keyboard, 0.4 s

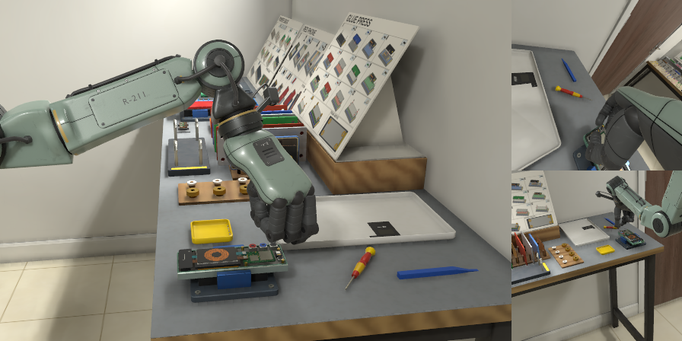R 35 366 697, -3 99 13, 66 12 -74, 6, tips 22 37 128, 24 72 130, 8 52 90, -14 49 80. Base. Camera 425, 0 35 94, 100 0 0

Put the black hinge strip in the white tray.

> a72 f8 s37 i2 e24 j3 x4 thumb 0 4 1 index 0 2 1 ring 0 0 1
